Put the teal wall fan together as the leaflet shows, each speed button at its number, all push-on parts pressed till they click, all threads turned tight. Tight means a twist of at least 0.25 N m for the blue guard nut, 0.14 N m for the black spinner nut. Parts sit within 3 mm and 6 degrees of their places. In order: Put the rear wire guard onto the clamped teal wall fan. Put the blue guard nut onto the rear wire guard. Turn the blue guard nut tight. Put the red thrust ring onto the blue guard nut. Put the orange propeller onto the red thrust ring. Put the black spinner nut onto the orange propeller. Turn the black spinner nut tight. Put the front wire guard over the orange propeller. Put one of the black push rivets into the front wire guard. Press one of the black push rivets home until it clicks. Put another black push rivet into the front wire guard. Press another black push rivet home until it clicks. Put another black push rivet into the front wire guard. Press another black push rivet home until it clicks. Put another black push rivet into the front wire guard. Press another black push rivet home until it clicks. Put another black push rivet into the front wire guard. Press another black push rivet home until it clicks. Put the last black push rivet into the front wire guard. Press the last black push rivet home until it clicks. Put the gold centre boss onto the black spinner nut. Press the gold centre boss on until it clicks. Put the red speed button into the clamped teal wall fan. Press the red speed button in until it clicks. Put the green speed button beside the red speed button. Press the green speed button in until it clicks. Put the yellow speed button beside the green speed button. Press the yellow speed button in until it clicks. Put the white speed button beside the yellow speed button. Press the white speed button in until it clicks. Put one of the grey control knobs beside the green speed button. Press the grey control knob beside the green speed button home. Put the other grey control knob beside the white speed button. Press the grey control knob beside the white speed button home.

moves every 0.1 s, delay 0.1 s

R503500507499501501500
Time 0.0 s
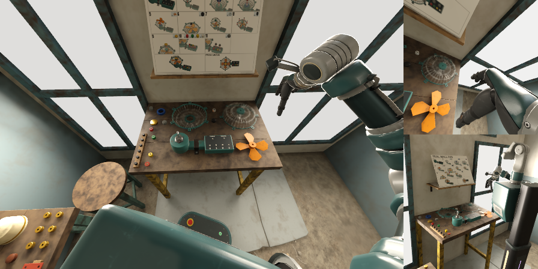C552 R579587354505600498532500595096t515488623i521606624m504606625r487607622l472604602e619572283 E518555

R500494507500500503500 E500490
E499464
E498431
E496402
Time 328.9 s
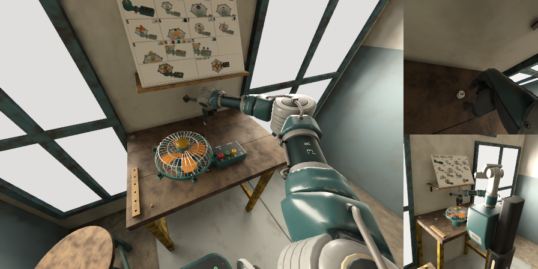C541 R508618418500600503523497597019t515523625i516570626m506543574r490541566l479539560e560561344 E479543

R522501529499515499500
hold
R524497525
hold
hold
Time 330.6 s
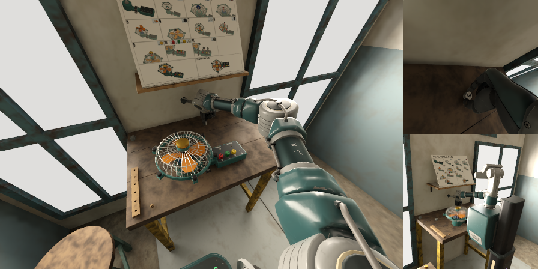C541 R507623419500600500531500595007t515530625i516561626m506543574r490541566l479539560e552565346 E479543

Rt502518494i503483494r500500497
Rt502519494i503483494m500500497r500500497l501501497
Rt501518494m500500497r500500497
Ri502482493m500500497r500500497l500500498
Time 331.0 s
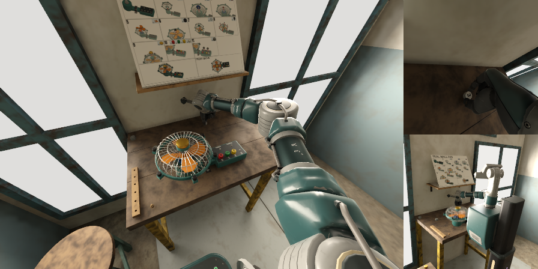C541 R507624418500600500531500595005t515532624i517561626m506544570r490540562l479540556e552565346 E479543

R524498525m500500497r500500497l500500498
R523499524
Rt503517495m500500497r500501497l500501498
hold
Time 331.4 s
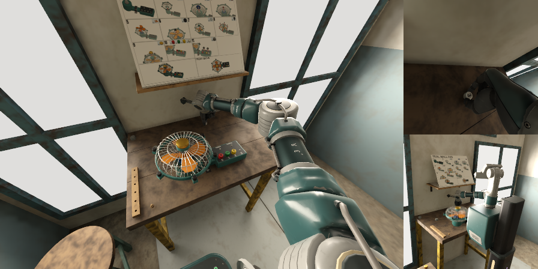C541 R506624418500600500532500595005t515532624i515560625m507544567r490540559l479540553e552565346 E479543

Rm500500497l500501498
Rt502518494i503483494m500501498r499501499
R525496525500508499500
R525490523500507499500
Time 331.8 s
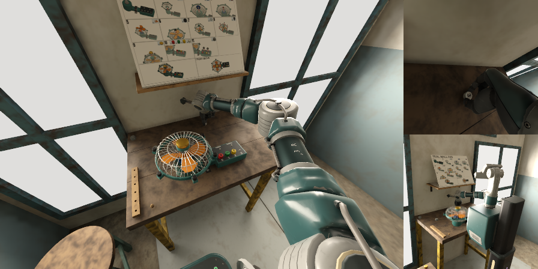C541 R506624418500600500531500595006t515532624i516560625m507544563r490542556l478541551e552565346 E479543

R526486517501503500500e553474485
R527487507501497500500e564473480
R530490494500488500500e578475471
R530490481500479500500
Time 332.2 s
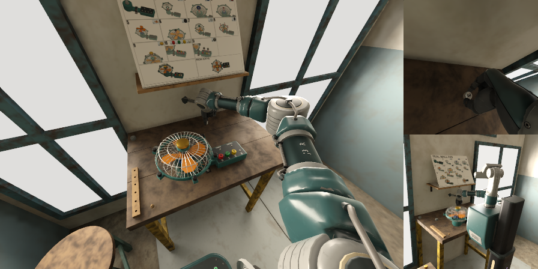C541 R509620414500600500522500598006t515532624i516560626m507545563r490542556l478541551e558562345 E479543

R531487471500473500500
R529487464500470500500
R526488461499468500500
R523488459499467501500e576494434
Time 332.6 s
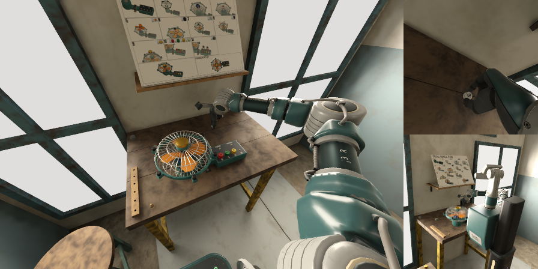C541 R519614399500600500482500598006t515532624i516560626m507545563r490542556l478541551e580559335 E479543

R522488456499467501500e571498429
R523488456499467500500e565502425
R524489457499466500500
R524489459499466501500
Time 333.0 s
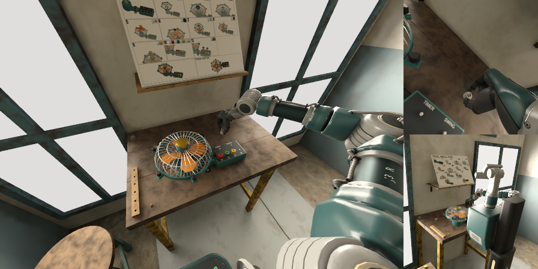C541 R529610381500600500441500581006t515532624i516560626m507545563r490542556l478541551e599559320 E479543

R524489459499467501500
R524489460500467501500
R522493465500470500500
R518500472499476500500
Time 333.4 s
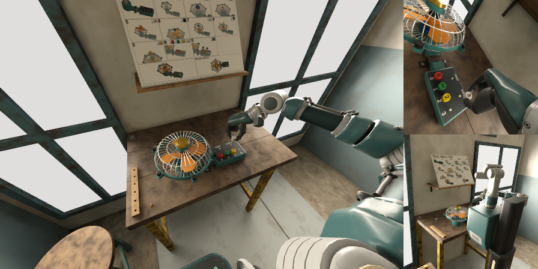C541 R540605362500600500409500542006t515532624i516560626m507545563r490542556l478541551e611561303 E479543

R512508482498484500500
R506515492499491501500
R502515499499496501500
R501509502
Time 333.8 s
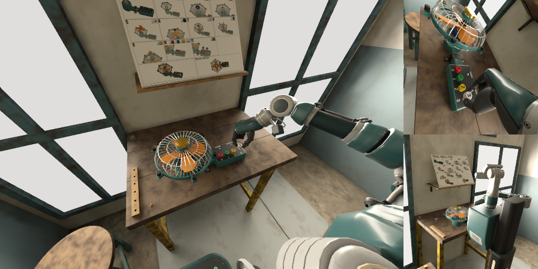C541 R543609356500600500404500528006t515532624i516560626m507545563r490542556l478541551e613562299 E479543

R500503503
hold
hold
R501502504500499500500
R502503505
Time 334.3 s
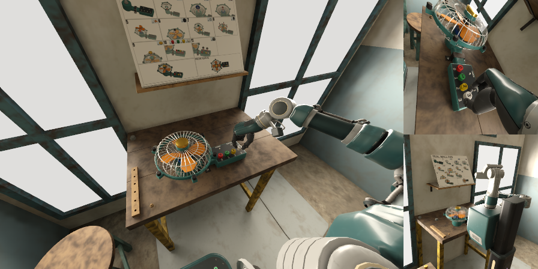C541 R543611356500600499404500528006t515532624i516560626m507545563r490542556l478541551e613562299 E479543

R502504506499499500500
R502503506499499501500
hold
R500501503
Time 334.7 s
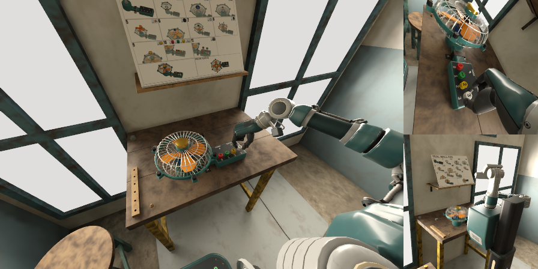C541 R544612357500600499403500526006t515532624i516560626m507545563r490542556l478541551e612562300 E479543

hold
hold
R500503502
R500505502
R500506502
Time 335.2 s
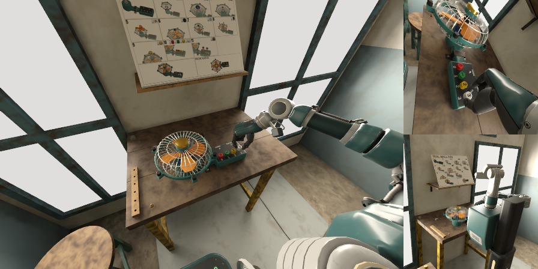C541 R544612357500600499403500526006t515532624i516560626m507545563r490542556l478541551e612562300 E479543

R500506503
hold
hold
Rt502513496i502487496r500501500
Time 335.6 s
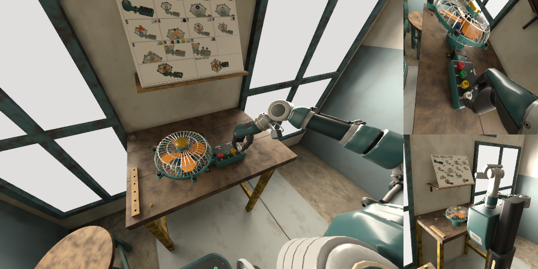C541 R544614357499600499403500526008t516530625i516561626m507545563r490542556l478541551e612562300 E479543

Rt501505499i501496499
Rt500499500i500501500r500499500
Rt500499500i500501500r500499500
Rt500499500i500502500
Rt500498500i499502500
Rt500495500i499505500m500500502r500500501l500499501
Rm500499505r500499502l501498503
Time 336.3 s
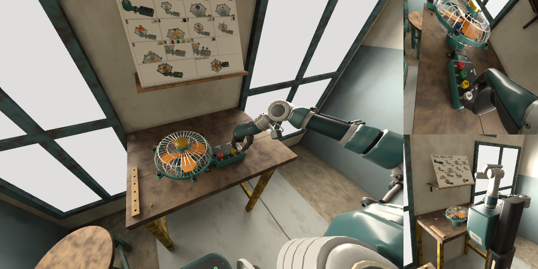C541 R544614357500600499403500526011t515528625i515564626m507545563r490541556l478541551e612562300 E479543

Rt500499500m500499504r500499506l501498505
Rm500497505
Rm500498504
Rr500500502l500500502
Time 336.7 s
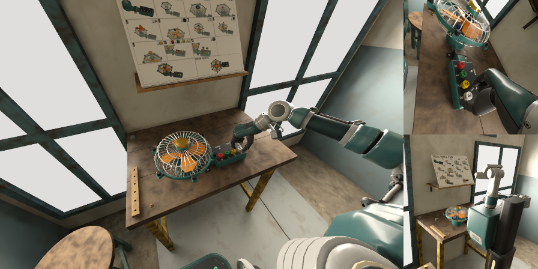C541 R544614357500600499403500526014t515526625i515568626m507542570r490540562l479539556e612562300 E479543

Rm500500502r500500502
R500497503r500500502l500500502
R500493503m500501502r500500502
R499490503r500500502l501500502
R497490503
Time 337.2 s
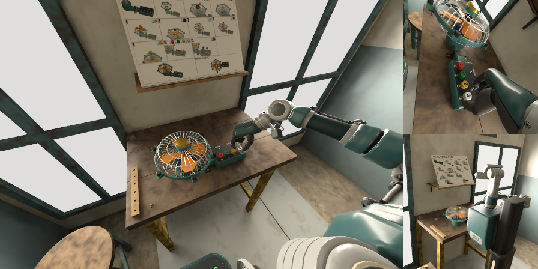C541 R544613357500600499403500526014t515526625i515568626m507542572r490540565l478539558e612562300 E479543

R490493505m499501501l500500501
R484498507
R487502506m500501501
R495504504m500501501
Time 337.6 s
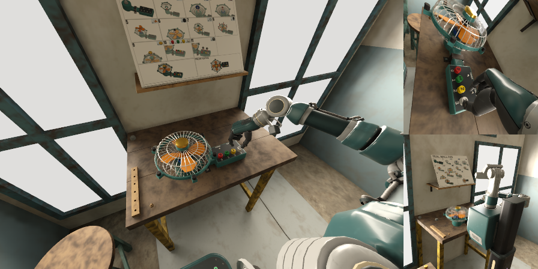C541 R540610357499600499403500526014t515526625i515568626m506543573r490540566l478539560e611562303 E479543

R500507503
R501510503
R501514503
R501516503t499500500
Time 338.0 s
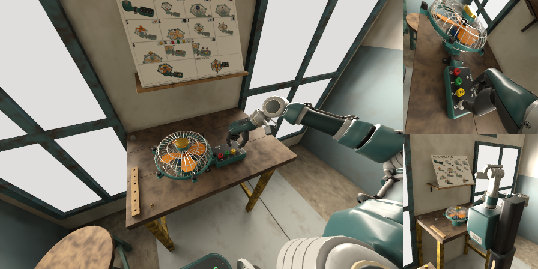C541 R539611358499600500404500526015t516526624i515568626m506544574r490540566l478539560e611562304 E479543

R501517503
R502515503t499501500
R502508503
R502501502
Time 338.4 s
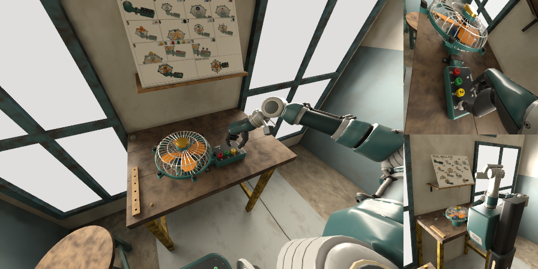C540 R538611359500600500404500526016t516525624i515568626m506544574r490540566l478539560e610562306 E479543

R502499502t498502501
hold
hold
hold
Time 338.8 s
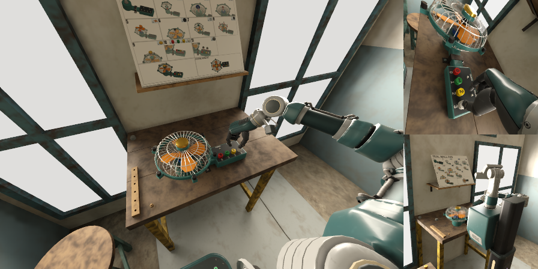C541 R539611358500600499403500526014t515527625i515568626m506544574r490540566l478539560e611562304 E479543

R500500503t499500499
hold
R500500504t500499500
R501499505t501499500
R502498505
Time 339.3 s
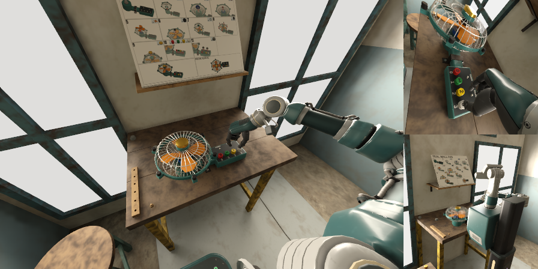C541 R539610358499600499403500526014t514527624i515568626m506544574r490540566l478539560e611562304 E479543

hold
hold
hold
R498490503t500497500i500502499
R494479503500500500500t500492500i500507499
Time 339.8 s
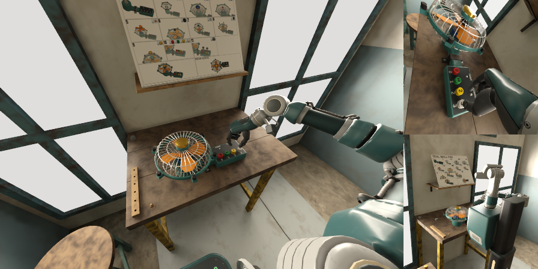C541 R539610358499600499403500526014t515527624i515568626m506544574r490540566l478539560e611562304 E479543

R482468503501501500500i500507500
R468464504502502500500
R456462504503503500500
R449463503504503500500e501490496
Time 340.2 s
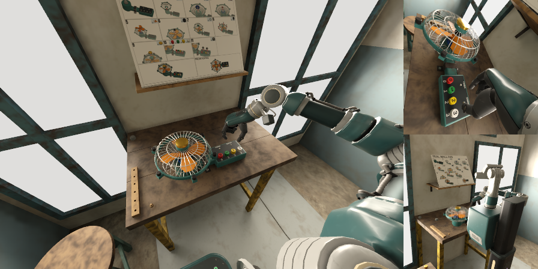C541 R530597359500600502404499528025t515519624i515575625m506544574r490540566l478539560e606559311 E479543

R444466500504502500500e498483500
R441469498504502500500e494481505
R439474494504502500500e493482506
R438478492503501500500e489481509
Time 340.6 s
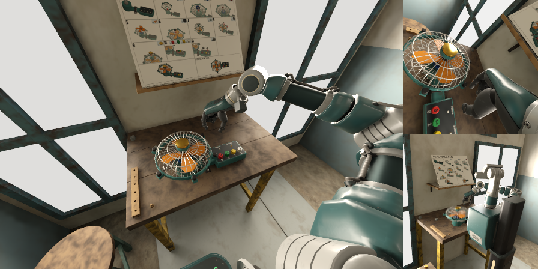C541 R510585358501600507405498531026t515519624i515575626m506544574r490540566l478539560e598553320 E479543

R437482492503500501500e483476510
R435487491503500501500
R433494493503499501500
R433500495
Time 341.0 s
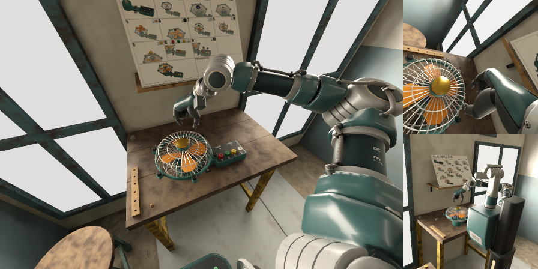C541 R482578353501599513405497532026t515519624i515575626m506544574r490540566l478539560e577544336 E479543

R435509501e466478511
R438515508499500501500
R446527517497500501500
R456537525496501501500
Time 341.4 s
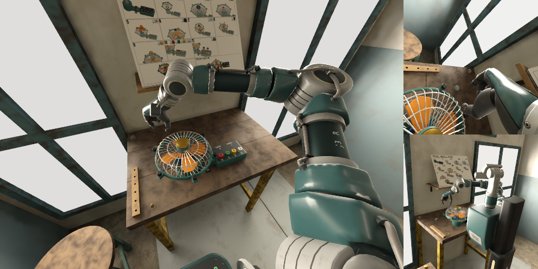C541 R458583353501599514405496531026t515519624i515575626m506544574r490540566l478539560e556543344 E479543

R469546533495502501500
R478551539494503501500
R487553542493504500500e504512501
R493549542494504500500e510508499
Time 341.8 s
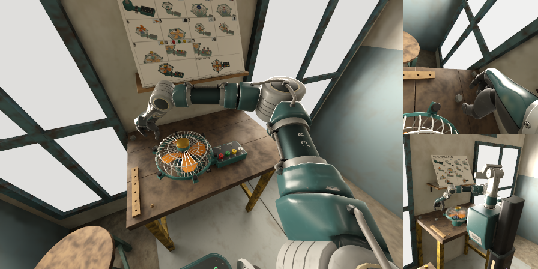C541 R447600360500600507405498531026t515519624i515575626m506544574r490540566l478539560e547552347 E479543

R498539538496505500500
R501528533
R502514527499504500500
hold
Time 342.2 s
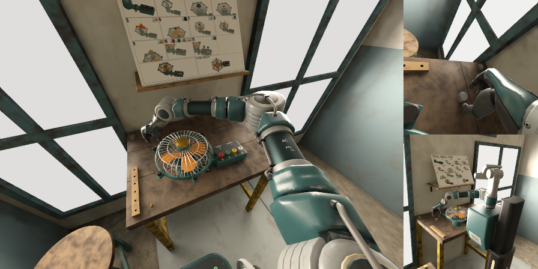C541 R445616367500600500405500533026t515519624i515575626m506544574r490540566l478539560e542561348 E479543

hold
R502500521501504499500
hold
hold
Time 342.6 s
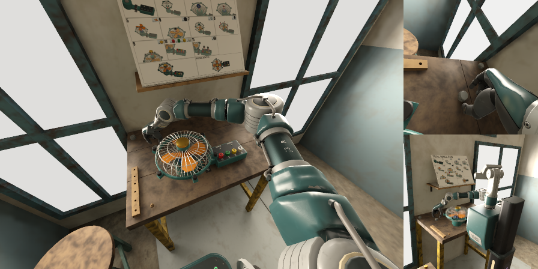C541 R446618368500600500405500532026t515519624i515575626m506544574r490540566l478539560e542562348 E479543

R501503519
R500506519500503499500
R500510518
R500512518500503499500t501503500i500497500
